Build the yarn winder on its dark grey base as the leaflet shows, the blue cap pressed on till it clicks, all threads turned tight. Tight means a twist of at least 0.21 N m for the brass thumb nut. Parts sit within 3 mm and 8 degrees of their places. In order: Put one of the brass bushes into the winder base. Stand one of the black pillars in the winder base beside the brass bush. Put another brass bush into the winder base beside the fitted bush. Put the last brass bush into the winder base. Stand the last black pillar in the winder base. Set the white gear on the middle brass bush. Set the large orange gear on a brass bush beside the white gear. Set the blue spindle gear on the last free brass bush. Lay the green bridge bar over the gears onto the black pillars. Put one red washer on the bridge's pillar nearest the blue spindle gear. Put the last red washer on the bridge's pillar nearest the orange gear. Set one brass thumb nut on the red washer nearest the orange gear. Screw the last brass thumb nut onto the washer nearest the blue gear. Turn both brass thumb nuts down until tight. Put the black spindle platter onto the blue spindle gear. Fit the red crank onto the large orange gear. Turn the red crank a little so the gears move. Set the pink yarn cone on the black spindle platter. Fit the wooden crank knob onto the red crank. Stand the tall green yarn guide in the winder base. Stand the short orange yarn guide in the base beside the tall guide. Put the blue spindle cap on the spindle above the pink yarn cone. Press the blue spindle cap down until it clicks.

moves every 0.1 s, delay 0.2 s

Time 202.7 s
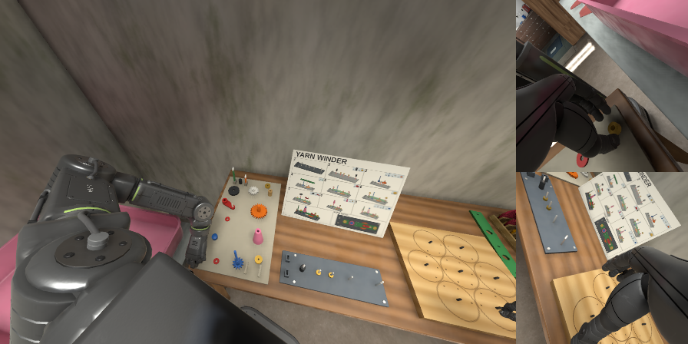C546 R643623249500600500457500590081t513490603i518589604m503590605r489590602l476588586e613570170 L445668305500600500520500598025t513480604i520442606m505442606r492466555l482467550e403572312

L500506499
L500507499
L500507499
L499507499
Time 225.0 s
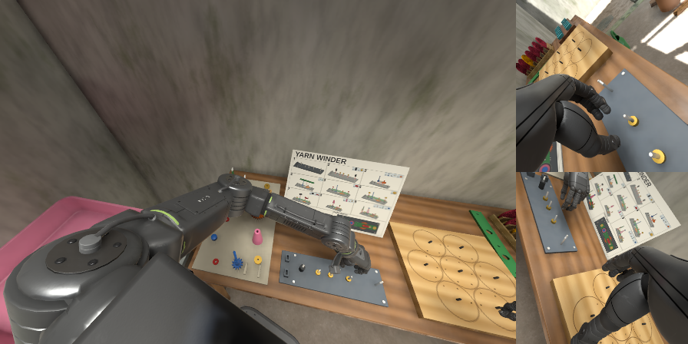C546 R642624249500600500457500590081t513490603i518589604m503590605r489590602l476588586e612570170 L570652295501600503402500521028t512481605i520440606m505440606r492466555l482467549e475594322

L447492555507478500500
L447493556507478500500
L447493556507478501500
L447494556508478502500
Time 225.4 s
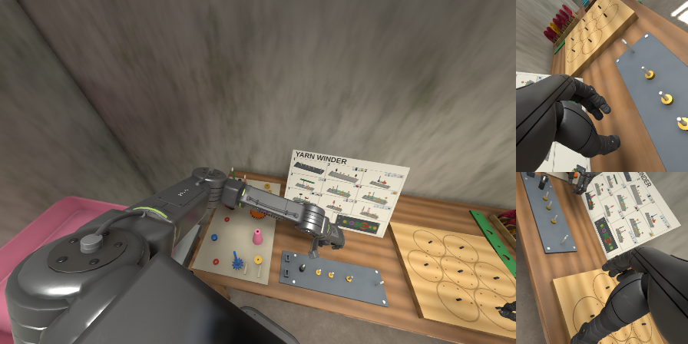C546 R642624249500600500457500590081t513490603i518589604m503590605r489590602l476588586e612570170 L555649312500599511400500497029t512481605i520440606m505440606r492466555l482467550e457592326

L447494555508478502500e457489501
L448495556508478502500e460488500
L448495556507478503500e463487499
L448495556507478503500e466488498
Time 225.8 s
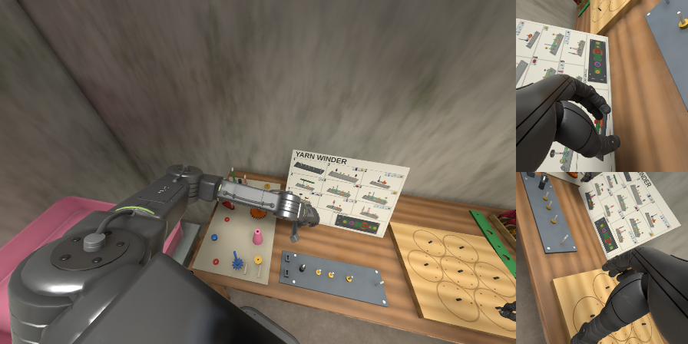C546 R642624249500600500457500590081t513490603i518589604m503590605r489590602l476588586e612570170 L539647330495598518404500473029t512481605i520440606m505440606r492466555l482467550e443590326

L448496556507478503500e470488497
L447497556507478504500
L448497556507478504500
L447497557506478505500
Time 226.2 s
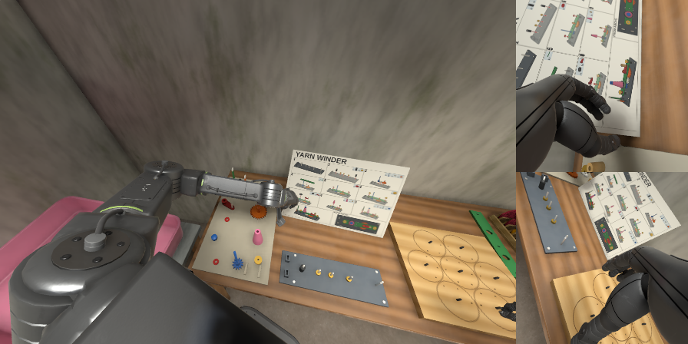C546 R642624249500600500457500590081t513490603i518589604m503590605r489590602l476588586e612570170 L523646348488597523413500451029t512481605i520440606m505440606r492466555l482467550e433586326

L448498557506478505500
L448498557506478505500
L448499557506478505500e493492501
L448498557505478506500
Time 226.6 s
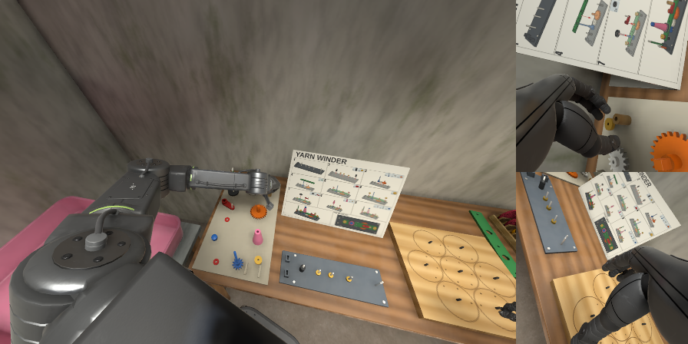C546 R642624249500600500457500590081t513490603i518589604m503590605r489590602l476588586e612570170 L506646366477594525426500432029t512481605i520440606m505440606r492466555l482467550e427583325

L448498557505478506500
L449499556505478506500
L453503552504478506500
L462518542503483505500
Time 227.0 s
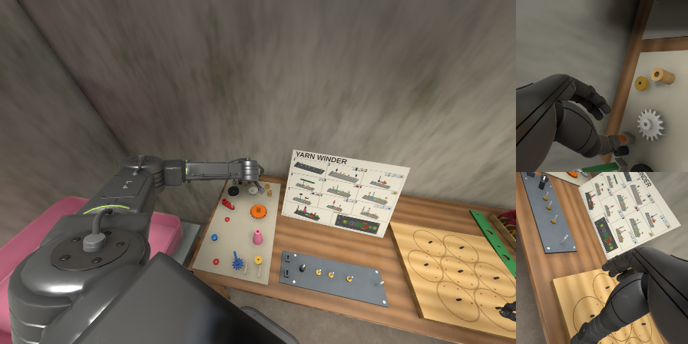C546 R642623249500600500457500590081t513490603i518589604m503590605r489590602l476588586e612570170 L490645383466591523444500417029t512481605i520440606m505440606r492466555l482467550e426581325

L473534530502488504500
L484545516
L492545507e521518499
L497533501
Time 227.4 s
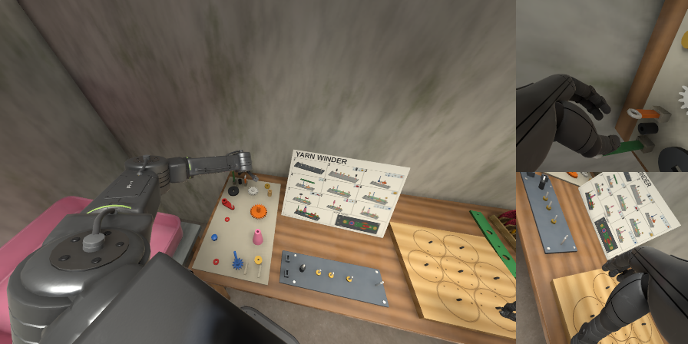C546 R642623249500600500457500590081t513490603i518589604m503590605r489590602l476588586e612570170 L478651397458589518460500408029t512481605i520440606m505440606r492466555l482467550e431585325

hold
hold
hold
hold
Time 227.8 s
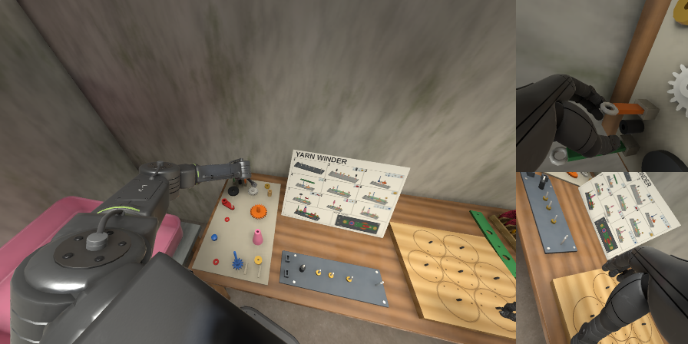C546 R642624249500600500457500590081t513490603i518589604m503590605r489590602l476588586e612570170 L477661398457588518462500408029t512481605i520440606m505440606r492466555l482467550e434588325

L500501499
L499505498
L499511497
L498517497
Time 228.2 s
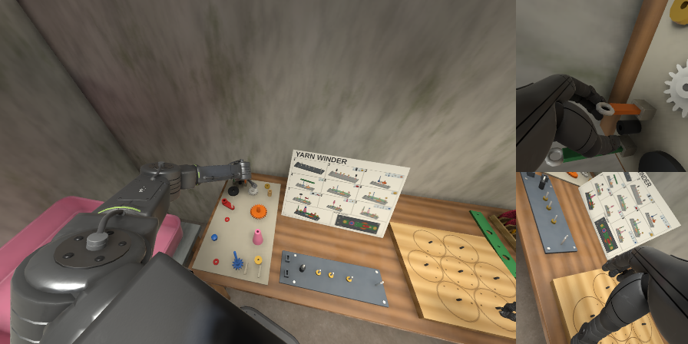C546 R642624249500600500457500590081t513490603i518589604m503590605r489590602l476588586e612570170 L477661397457588518461500408029t512481605i520440606m505440606r492466555l482467550e435588325

L498520497
L499516498
hold
hold
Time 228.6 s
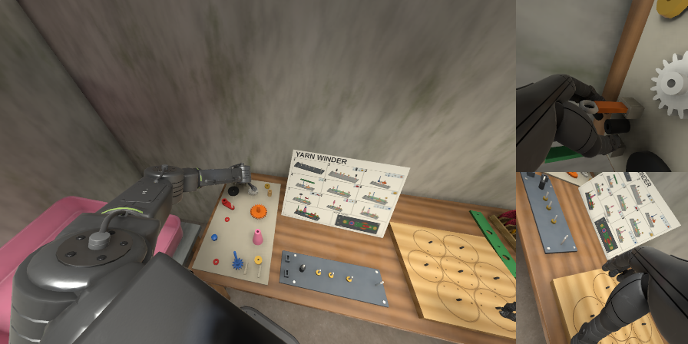C546 R642624249500600500457500590081t513490603i518589604m503590605r489590602l476588586e612570170 L477667397457588518461500408029t512481605i520440606m505440606r492466555l482467550e436591324

Lt500497500i500504500m500504500
Lt500494500i500506500m500506500
Li500506500m500506500
Lt500495500i500506500m500506500
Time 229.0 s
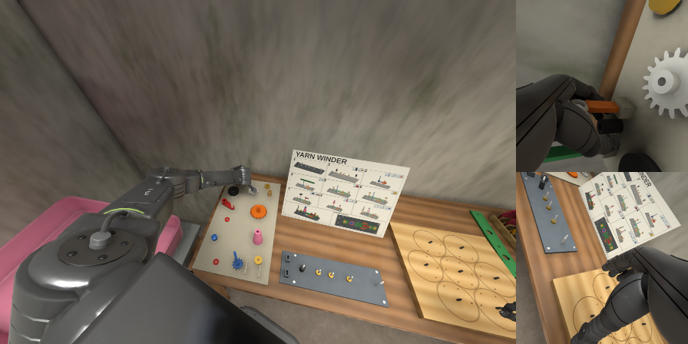C546 R642624249500600500457500590081t513490603i518589604m503590605r489590602l476588586e612570170 L477668397457588518461500408023t512479605i520443606m505443606r492466555l482467550e437591324

Lt500495500i500506500m500506500
Lt500495500i500506500m500506500
Lt500500499i500507499m500501499
Lt501495498i500503499m500503498
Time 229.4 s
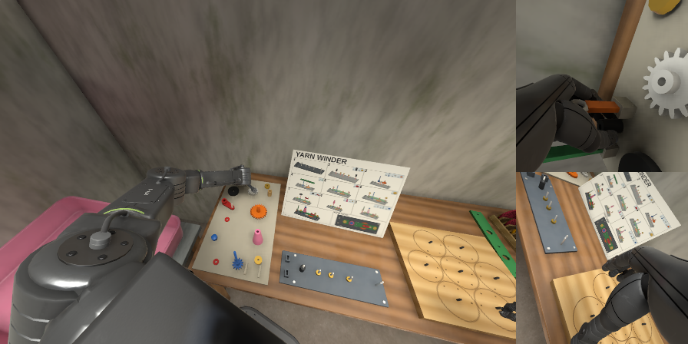C546 R642624249500600500457500590081t513490603i518589604m503590605r489590602l476588586e612570170 L477668397457588518461500408013t512475605i520450606m506449606r492466555l482467550e437591324

Lt501489496i499503498m500505497r500500499l500500499
Lt502486496i499503498m499506498r500500497l501500498
Lt501489497m499505498
Lt501490498l501500498
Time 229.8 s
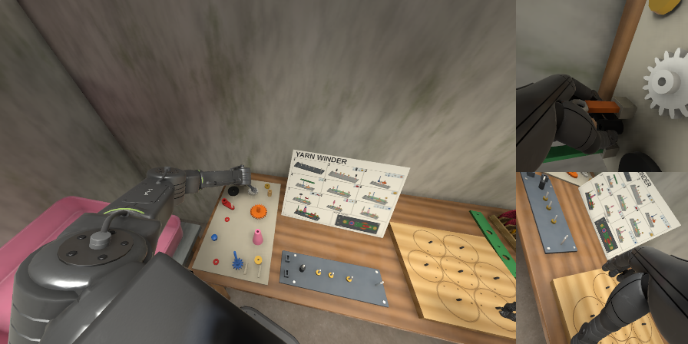C546 R642624249500600500457500590081t513490603i518589604m503590605r489590602l476588586e612570170 L477668397457588518461500408012t513474604i520451605m506449606r492466554l482467549e437591324

Lr500500498l500500498
Lm500506498r500500498
Lr500500498l500500498
Lt500490497i499505499r500500498
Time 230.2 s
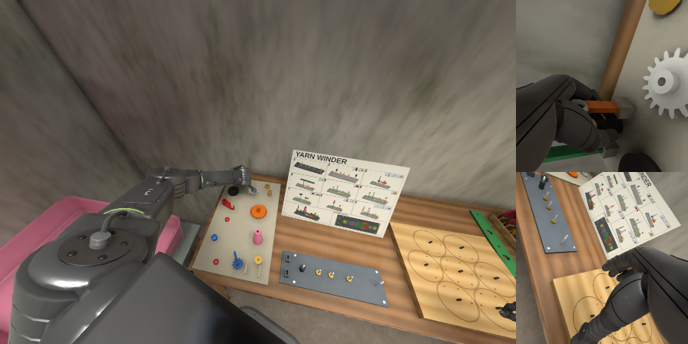C546 R642624249500600500457500590081t513490603i518589604m503590605r489590602l476588586e612570170 L477668397457588518461500408011t513474605i520451605m505449606r492466551l482467546e437591324

Lt500489497r500500498l500499498
L499497500m500506497r500500498
L499485500i499505498r500499498
L499470500l500499499
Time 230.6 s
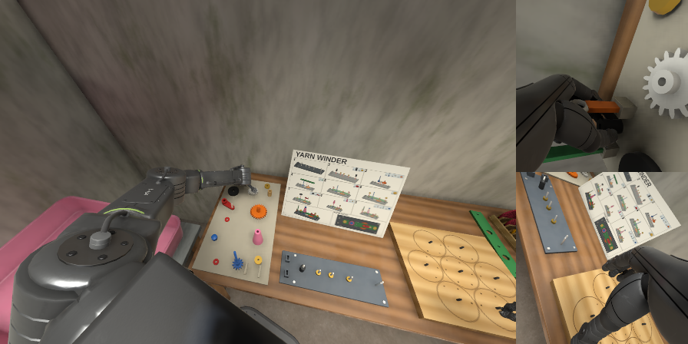C546 R642624249500600500457500590081t513490603i518589604m503590605r489590602l476588586e612570170 L477668397457588518461500408011t513474605i520451606m505449606r492466549l482466544e437591324

L499451499t501488496
L502440496500501500500
L512445486500505500500t501487496i499505498m500507497r499499499
L525458473500511500500e484481502
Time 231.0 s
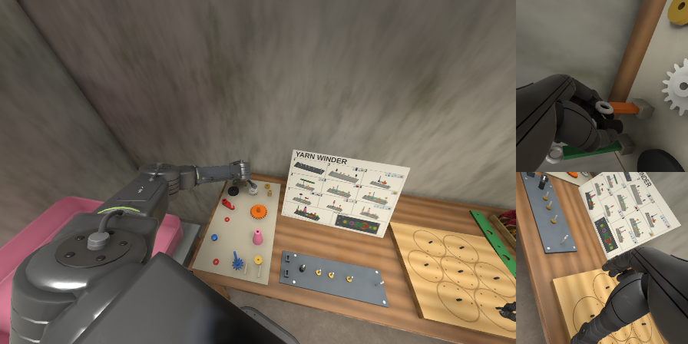C546 R642624249500600500457500590081t513490603i518589604m503590605r489590602l476588586e612570170 L477656397457588519461500408011t513473604i520451605m505449606r492465548l482465543e432586325

L539473461500517499500
L547484453499521499500
L552490448499523499500
L554492446499524499500
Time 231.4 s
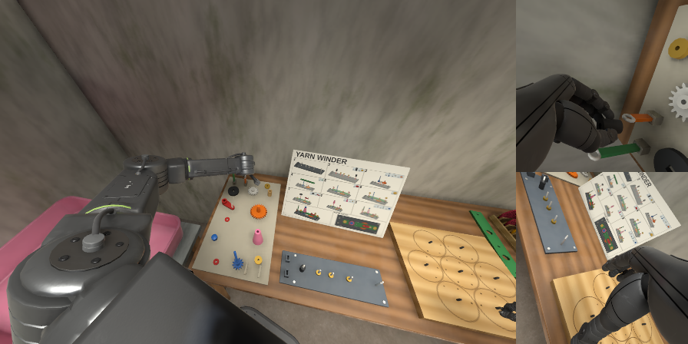C546 R642624249500600500457500590081t513490603i518589604m503590605r489590602l476588586e612570170 L487645388460588525448501414011t513473604i520451605m506449606r491464547l482465543e427581325

L554493445499524499500e511504503
L555493445499524499500e515504504
L554493445499524499500
L554494445499524500500
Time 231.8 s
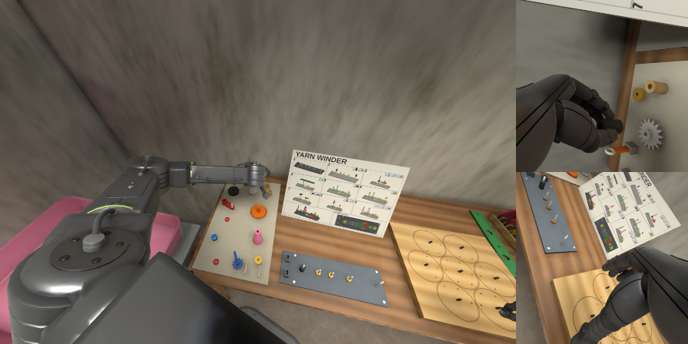C546 R642623249500600500457500590081t513490603i518589604m503590605r489590602l476588586e612570170 L504643371468589533428501430011t513473604i520451605m506449606r491464547l482465543e430583326

L554495446499524499500
L554496446499525499500
L554497447499525499500e531508504
L553498447499524499500e535507504
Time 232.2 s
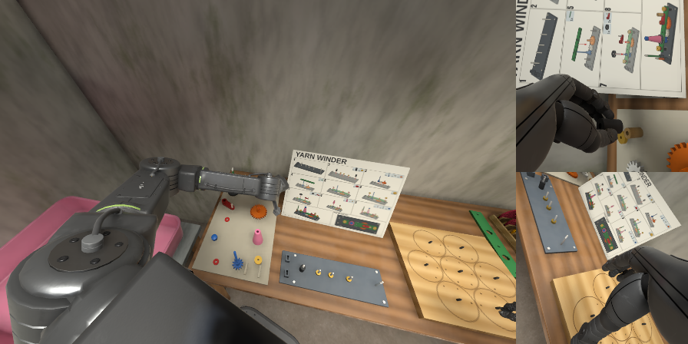C546 R642624249500600500457500590081t513490603i518589604m503590605r489590602l476588586e612570170 L522641355478589540413501451011t513473604i520451605m506449606r491464547l482465543e437586327

L553500447499524499500e538507503
L553501447499524499500e540508501
L553503446499524499500e542509499
L553504447499524500500e545508497
